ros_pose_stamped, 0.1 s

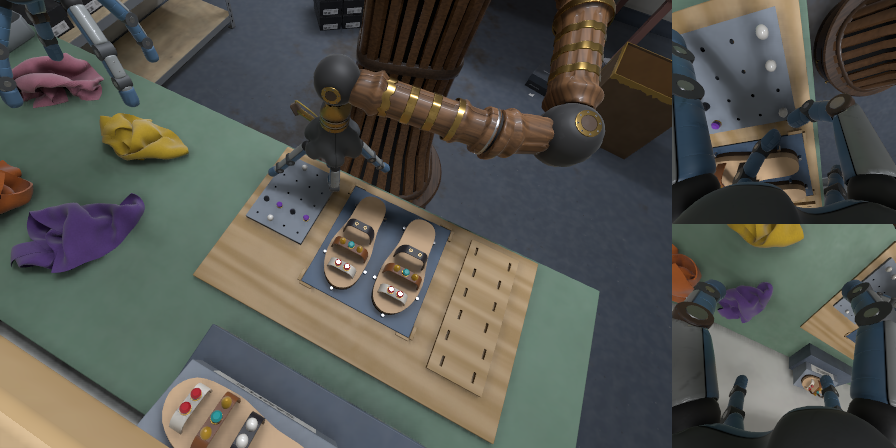R 556 -607 350, 28 1 -96, 47 87 14, 195, tips 0 -110 179, 109 0 179, 0 109 179, -109 0 179. L 492 -205 64, 0 1 -100, -98 -21 0, 21, tips 0 20 163, 144 0 160, 0 -20 162, -138 0 165. Camera 945 -174 743, -42 0 -91, -13 99 6
right_pose: {position: {x: 0.5555, y: -0.6073, z: 0.3501}, orientation: {x: 0.251, y: 0.958, z: 0.040, w: 0.135}}
right_gripper: {position: 0.1954}
right_thumb: {thumb_x: 0.0000, thumb_y: -0.1096, thumb_z: 0.1789}
right_index: {index_x: 0.1094, index_y: 0.0000, index_z: 0.1790}
right_middle: {middle_x: 0.0000, middle_y: 0.1094, middle_z: 0.1790}
right_ring: {ring_x: -0.1094, ring_y: 0.0000, ring_z: 0.1790}
left_pose: {position: {x: 0.4917, y: -0.2049, z: 0.0635}, orientation: {x: -0.779, y: 0.627, z: 0.002, w: 0.003}}
left_gripper: {position: 0.0209}
left_thumb: {thumb_x: 0.0000, thumb_y: 0.0201, thumb_z: 0.1626}
left_index: {index_x: 0.1435, index_y: 0.0000, index_z: 0.1598}
left_middle: {middle_x: -0.0001, middle_y: -0.0204, middle_z: 0.1625}
left_ring: {ring_x: -0.1378, ring_y: 0.0000, ring_z: 0.1646}

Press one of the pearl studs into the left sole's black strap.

right_pose: {position: {x: 0.5552, y: -0.6075, z: 0.3502}, orientation: {x: 0.251, y: 0.958, z: 0.040, w: 0.135}}
left_pose: {position: {x: 0.4914, y: -0.2049, z: 0.0565}, orientation: {x: -0.779, y: 0.627, z: 0.001, w: 0.002}}
left_gripper: {position: 0.0208}
left_thumb: {thumb_x: 0.0000, thumb_y: 0.0199, thumb_z: 0.1622}
left_index: {index_x: 0.1468, index_y: 0.0000, index_z: 0.1567}
left_middle: {middle_x: -0.0001, middle_y: -0.0200, middle_z: 0.1621}
left_ring: {ring_x: -0.1420, ring_y: 0.0000, ring_z: 0.1606}
